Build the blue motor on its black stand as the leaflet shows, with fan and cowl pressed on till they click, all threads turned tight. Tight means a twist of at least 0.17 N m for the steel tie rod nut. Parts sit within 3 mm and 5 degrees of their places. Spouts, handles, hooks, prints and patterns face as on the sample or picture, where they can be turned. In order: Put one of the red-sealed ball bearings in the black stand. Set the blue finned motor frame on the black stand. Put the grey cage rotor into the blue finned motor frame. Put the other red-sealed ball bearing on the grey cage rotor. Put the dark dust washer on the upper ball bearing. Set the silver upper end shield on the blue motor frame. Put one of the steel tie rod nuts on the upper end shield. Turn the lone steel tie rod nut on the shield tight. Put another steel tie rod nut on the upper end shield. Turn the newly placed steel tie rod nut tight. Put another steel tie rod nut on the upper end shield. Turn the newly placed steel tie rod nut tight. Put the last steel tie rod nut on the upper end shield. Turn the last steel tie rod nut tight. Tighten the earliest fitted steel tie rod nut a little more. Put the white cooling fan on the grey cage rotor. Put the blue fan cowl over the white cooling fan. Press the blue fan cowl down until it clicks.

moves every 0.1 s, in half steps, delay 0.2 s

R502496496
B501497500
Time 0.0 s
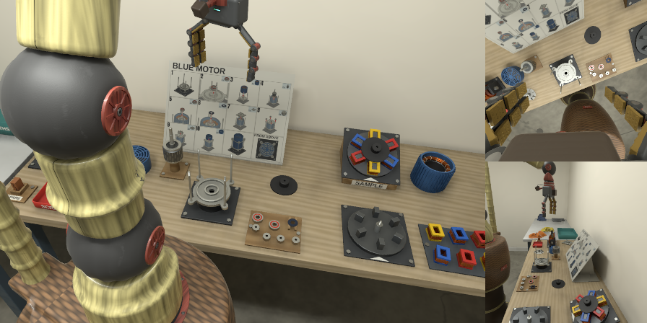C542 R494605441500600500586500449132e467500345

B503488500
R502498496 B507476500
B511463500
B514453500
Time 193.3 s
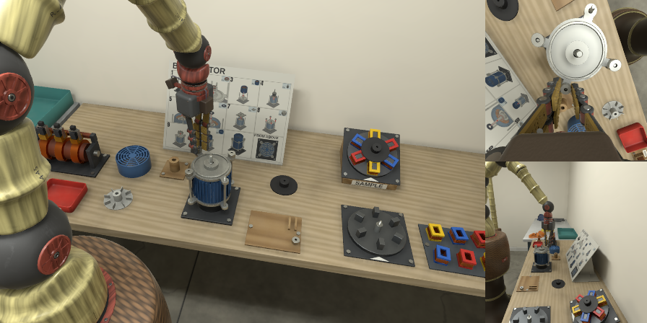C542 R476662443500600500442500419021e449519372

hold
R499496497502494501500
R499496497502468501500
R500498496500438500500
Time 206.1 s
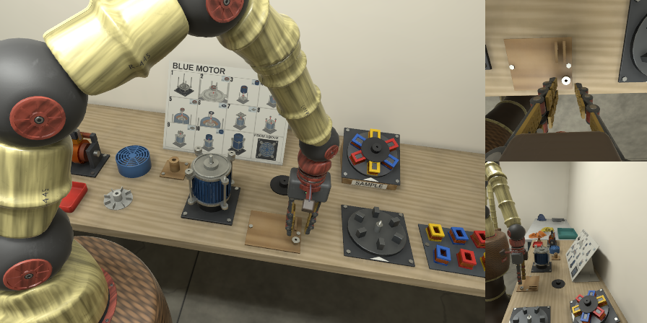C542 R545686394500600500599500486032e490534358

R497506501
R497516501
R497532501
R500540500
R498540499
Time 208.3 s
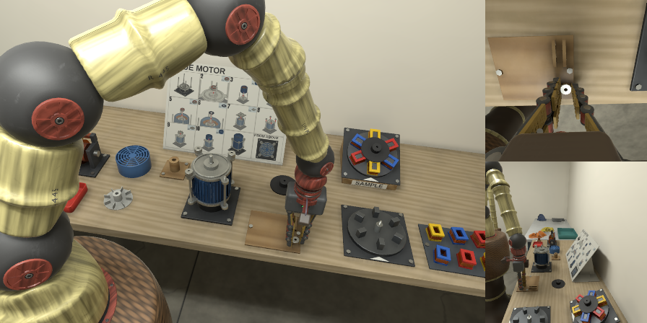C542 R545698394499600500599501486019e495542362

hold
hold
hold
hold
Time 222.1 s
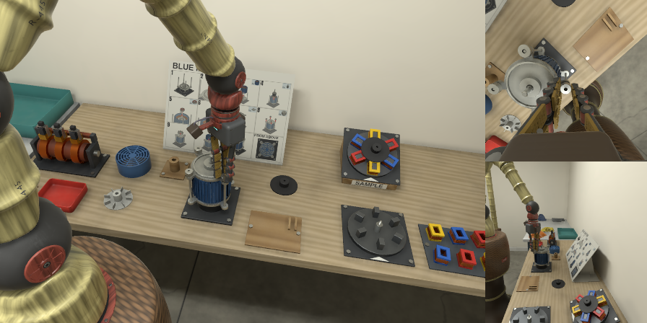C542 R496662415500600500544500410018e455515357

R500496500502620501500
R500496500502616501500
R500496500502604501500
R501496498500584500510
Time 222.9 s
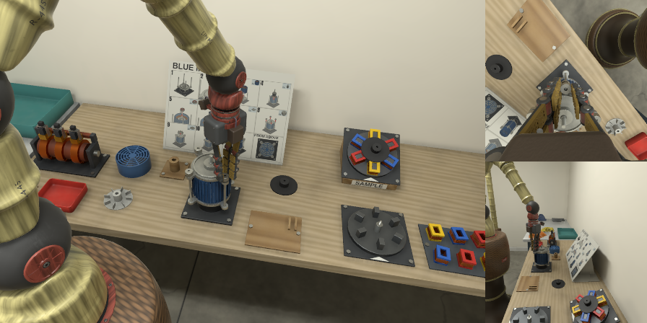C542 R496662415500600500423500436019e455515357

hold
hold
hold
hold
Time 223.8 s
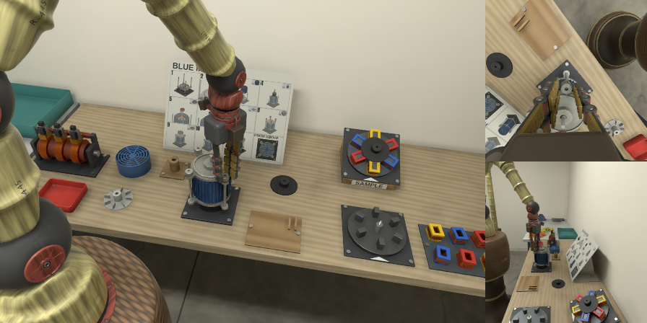C542 R496662416500600500432500426026e455515357

R501498498500384500500
R502498496500382500500
R502496496500382500500
R499496497500380500500
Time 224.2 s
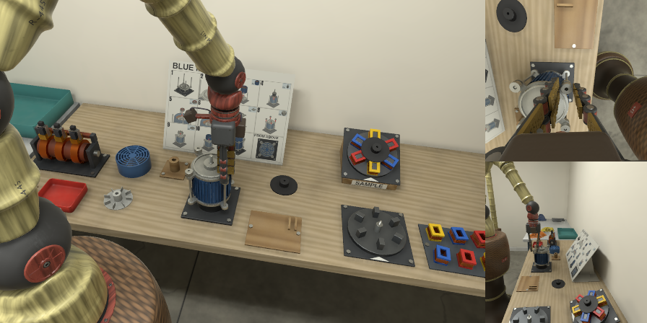C542 R496662416500600500502500400026e455515357

R499496497500380500500
R499498497500382500500
R501498498500382500500
R501498498500382500500
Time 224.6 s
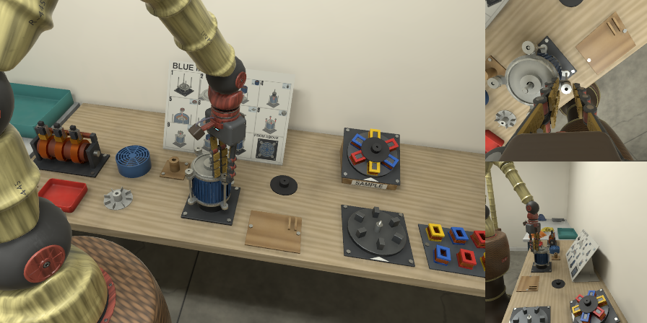C542 R496661415500600500576500434026e455515357

R501496498501382498500
R500496496501382498500
R500496496501380498500
R499498497500380500500
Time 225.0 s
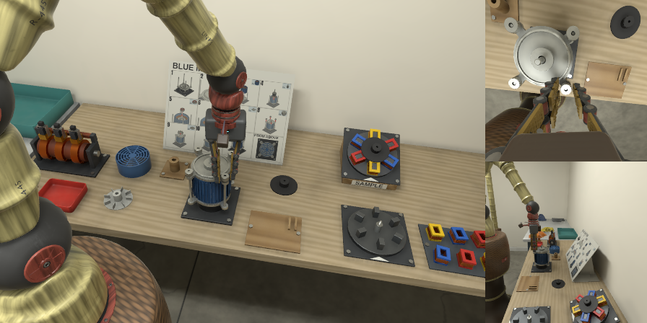C542 R496662416500600500598500522026e455515357

R499498497500382500500
R499498497500382500500
R501496498501382498500
R501496498501382498500
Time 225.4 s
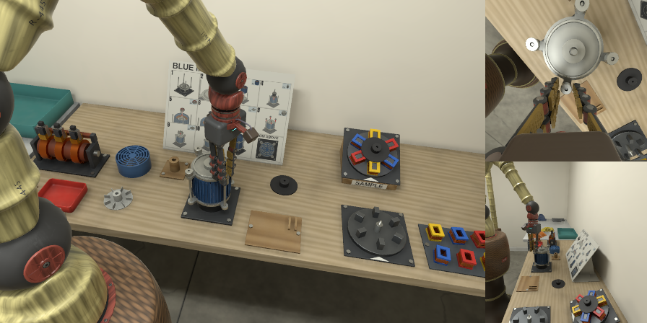C542 R496662415500600500550500587026e455515357

R499496497500382500500
R499498497500384500500
R501498498500396500500
R502498496501414498500
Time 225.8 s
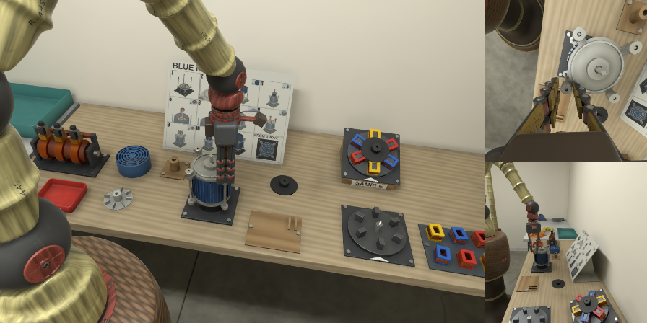C542 R496662415500600500470500595026e455515357

R499496497501450498500
R499496497500480500500
hold
R501498498500500500489
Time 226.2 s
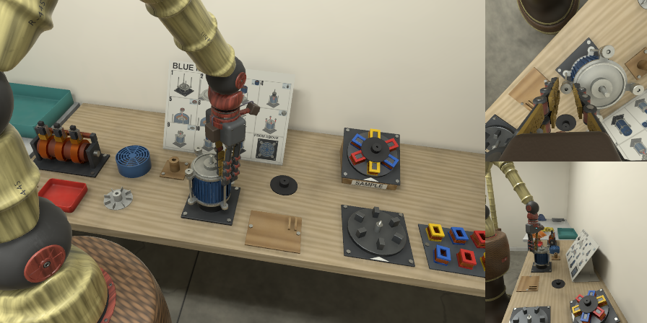C542 R496662415500600500434500576026e455515357

hold
hold
hold
hold
hold
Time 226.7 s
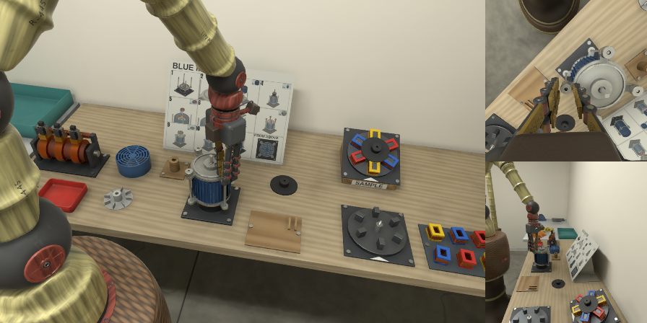C542 R496662415500600500434500575026e455515357

hold
hold
R500496496500506500500
R500496496500532500500
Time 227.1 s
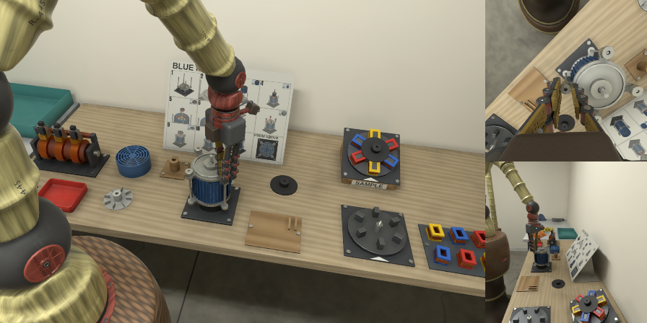C542 R496662416500600500434500575019e455515357

R500496496500562500500
R500496496500592500500
R500496496500610500500
R500496496502618501500
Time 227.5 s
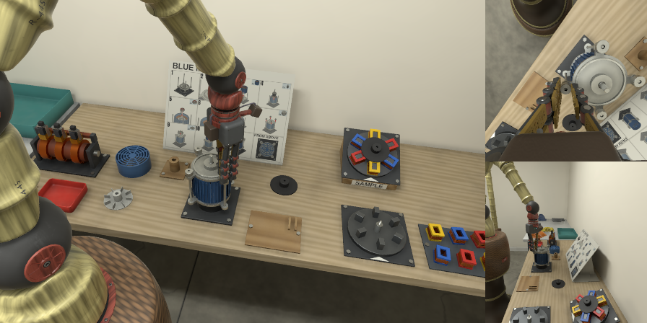C542 R496662416500600500459500591018e455515357

R500496496502618501500
R500496496499618502500
R500496496499620502500
R500496496499620502500
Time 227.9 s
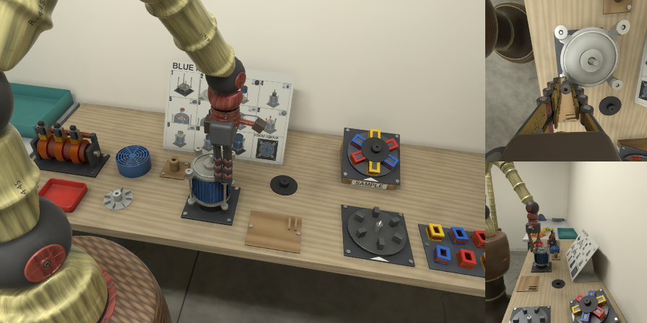C542 R496662416500600501538499593018e455515357

R500496496500618500500
R497496496500618500500
R497496496502620501500
R499496497501620503500
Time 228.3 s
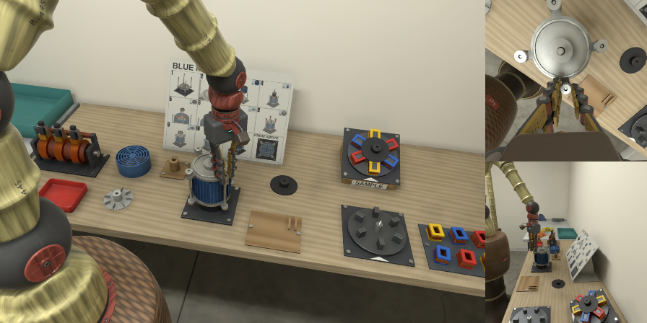C542 R496662416500600500590500544018e455515357

R499496497501618503500
R499496497499618502500
R499496497500618500500
R499496497500618500500
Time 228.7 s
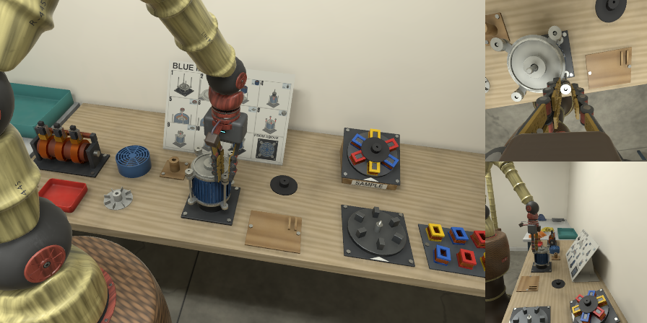C542 R496662415500600500588500453018e455515357

R499496497500618500500
R499496497502620501500
R499496497502620501500
R499496497502618501500
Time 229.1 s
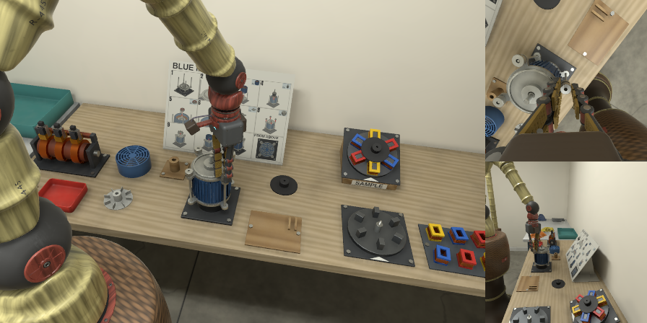C542 R496662415500600500525500403018e455515357

R501496498500616500500
R501496498500604500500
R501496498500584500510
R501496498500550500507
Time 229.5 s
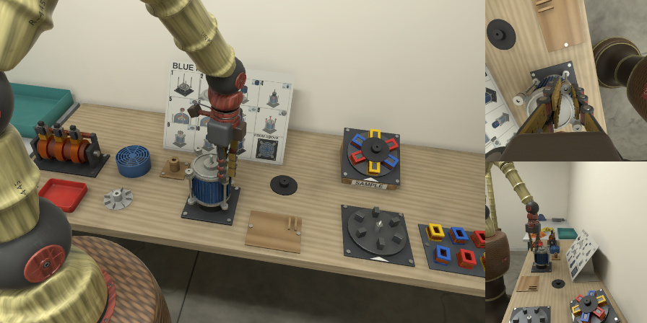C542 R496662415500600500446500416018e455515357

R501496498500520500500
hold
hold
hold
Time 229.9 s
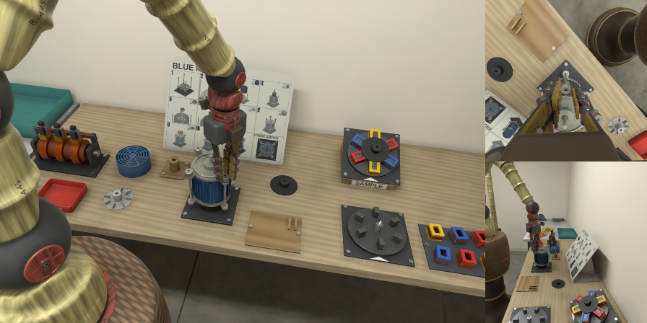C542 R496662415500600500423500436022e455515357

R499498497500494500500
R499498497500468500500
R499498497500438500500
R499498497500410500500
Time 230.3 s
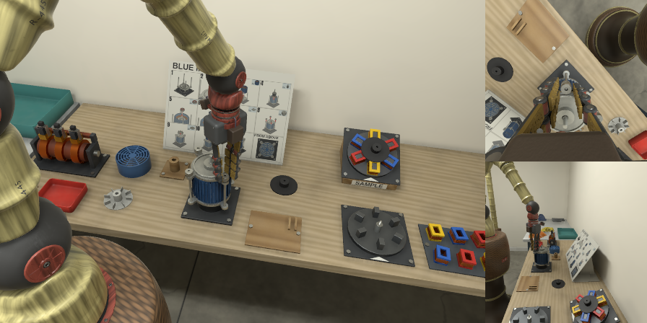C542 R496662415500600500424500435026e455515357

R499498497500392500500
R502496496500384500500
R502496496500382500500
R501496498500380500500
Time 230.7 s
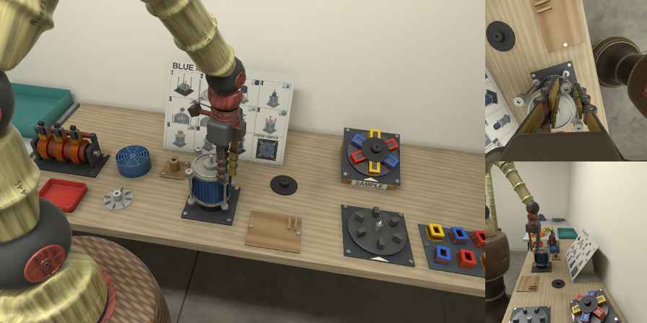C542 R496662415500600500481500402026e455515357

R499498497500380500500
R499498497500382500500
R499498497500382500500
R501496498500382500500
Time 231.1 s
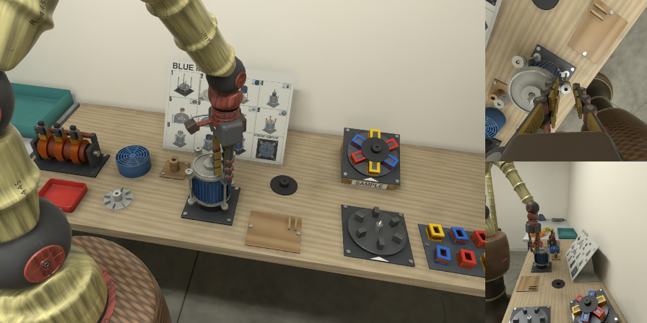C542 R496662415500600500560500420026e455515357

R501496498500382500500
R501498498500382500500
R499498497500380500500
R499498497500380500500
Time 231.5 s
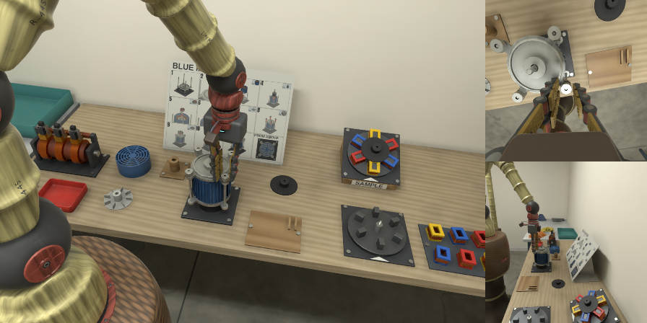C542 R496662415500600500600500490026e455515357

R499496497501382498500
R499496497501382498500
R499496497500382500500
R502498496500382500500
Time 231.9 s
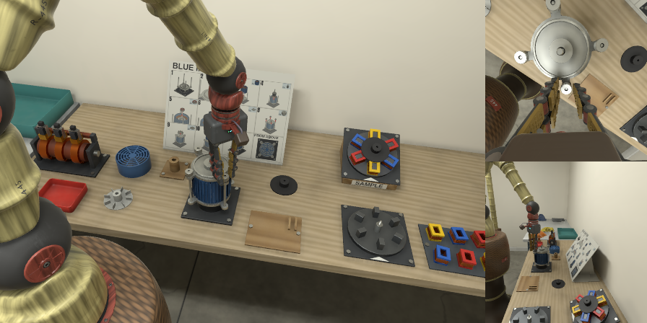C542 R496662415500600500574500567026e455515357

R501498498500382500500
R501498498500380500500
R499496497500384500500
R499496497500396500500
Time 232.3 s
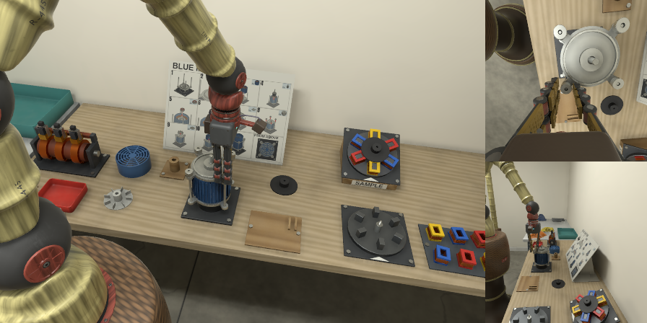C542 R496662415500600500500500600026e455515357

R499496497500416500500
R501498498500450500500
R501498498502480501500
hold
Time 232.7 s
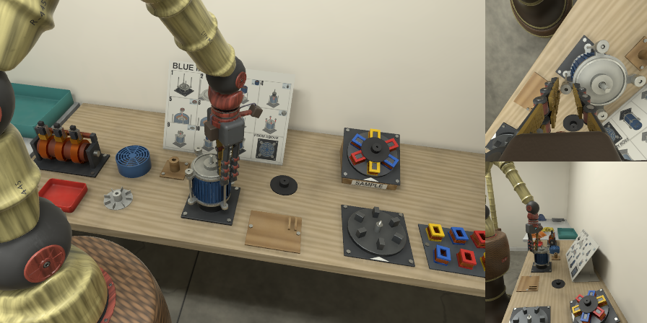C542 R496662415500600500441500581026e455515357

hold
R500496496501500498482
hold
hold
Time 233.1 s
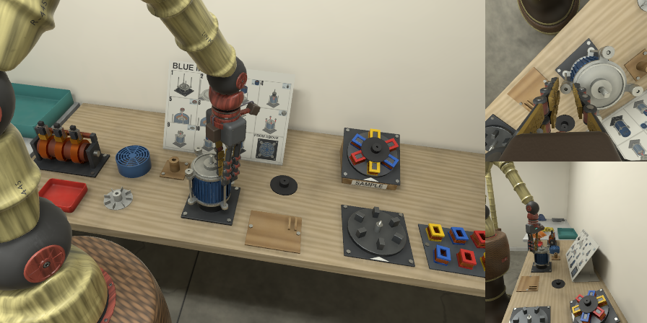C542 R496662415499600500434499576026e455515357

hold
hold
hold
hold
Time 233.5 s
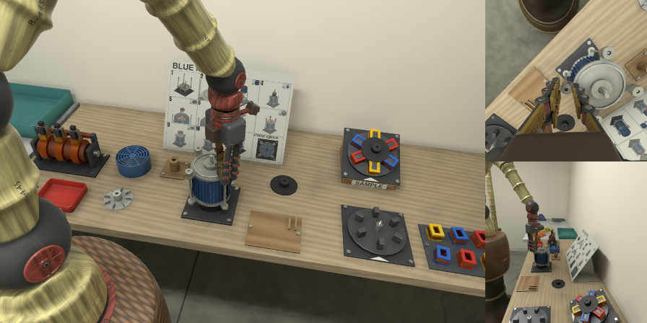C542 R496662415500600501434500575019e455515357

hold
hold
hold
R502498496500506500500
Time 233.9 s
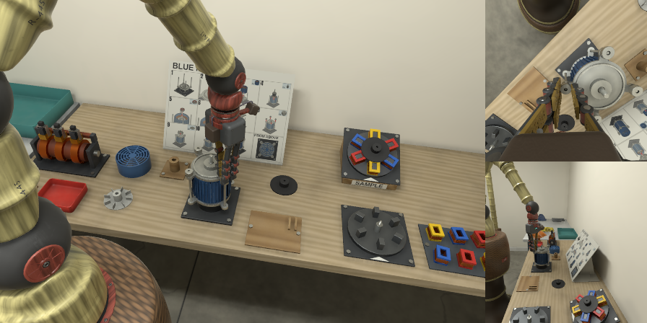C542 R496662415500600501434499575018e455515357

R502498496500530500500
R502498496500560500500
R502498496499586502500
R502498496499602502500
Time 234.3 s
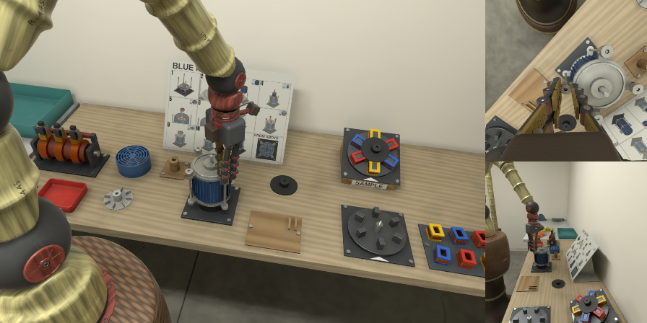C542 R496662416500600501445499583018e455515357

R500498496499610502500
R500498496500612500500
R500498496500612500500
R500498496500612500500
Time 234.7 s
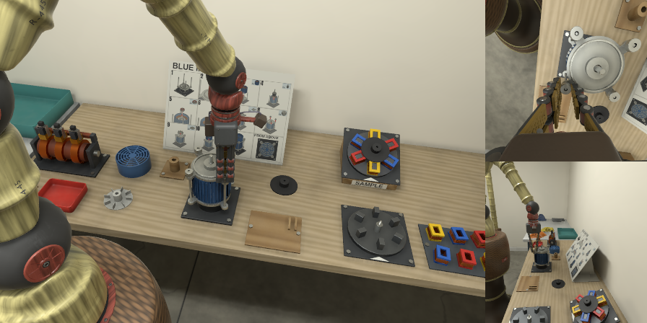C542 R496662416500600500512500599018e455515357

R500498496500612500500
R500498496500612500500
R500498496500612500500
R498498495502612501500
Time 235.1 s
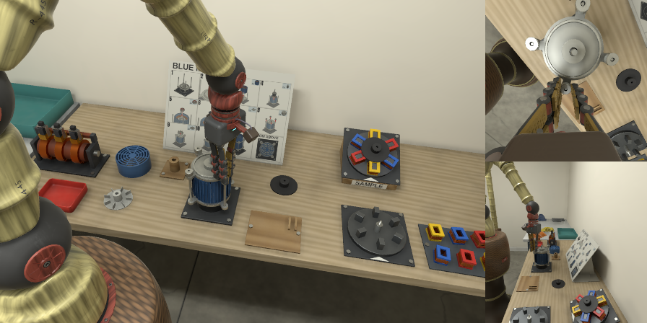C542 R496662416500600500579500562018e455515357

R498498495502612501500
R497498496501612503500
R497498496499610502500
R497498496499610502500
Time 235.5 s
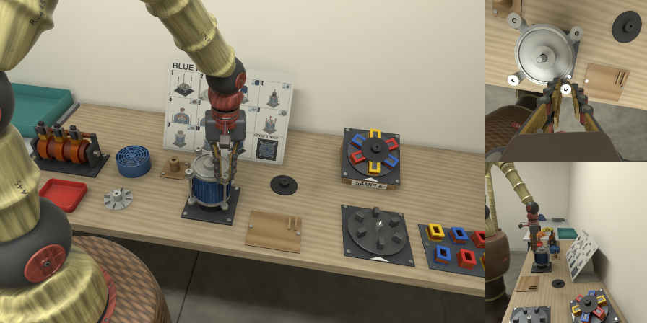C542 R496662415501600501599500488018e455515357

R499498497501612503500
R499498497501612503500
R499498497501612503500
R499498497502610501500
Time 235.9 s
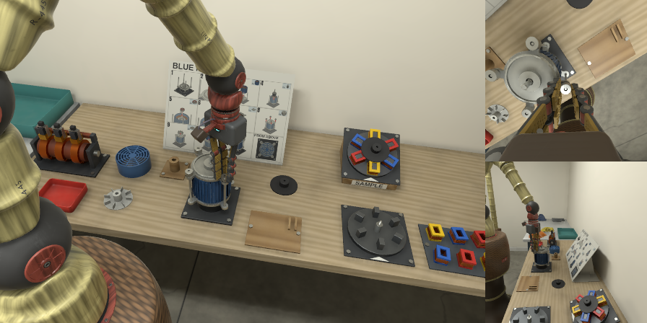C542 R496662415500600500562500421018e455515357

R498498499502610501500
R498498499502608501500
R498498499502598501500
R499498497502584501500
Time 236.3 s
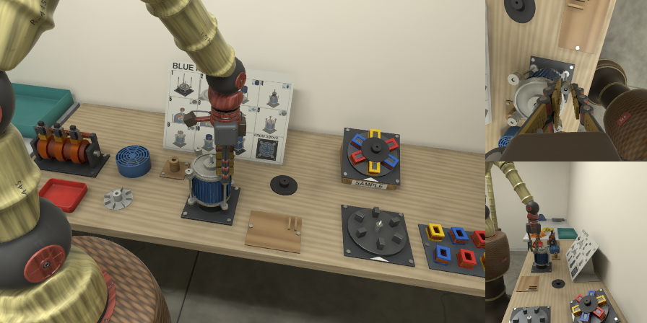C542 R496662415500600500489500401018e455515357

R499498497502568501500
R501498498502556501500
R501498498500550500500
R501498498500550500500
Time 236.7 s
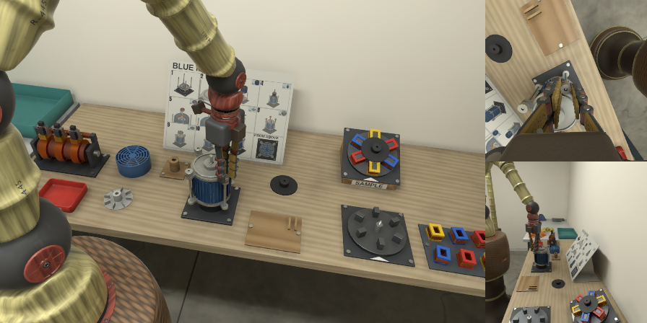C542 R496662415500600500438500421018e456515357

R501496498500550500500
R501496498500546500500
R501498498500530500500
hold
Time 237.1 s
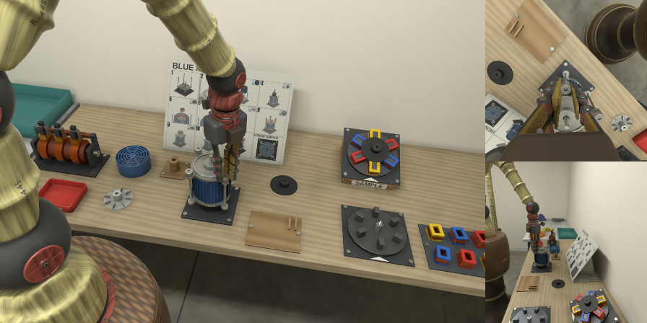C542 R496662415500600500415500447018e456515357

hold
hold
R501496498501502498510
R501496498501502498509
hold
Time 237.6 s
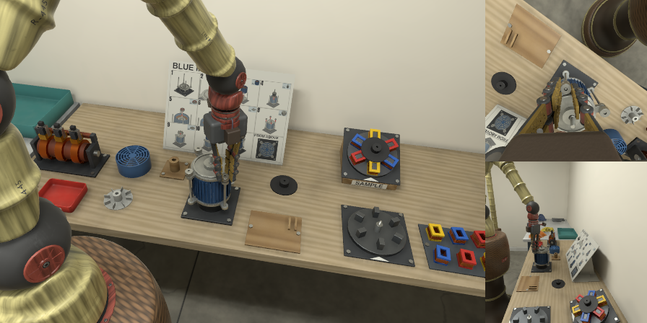C542 R496662415500600500411500454018e456515357

hold
hold
hold
R500498496
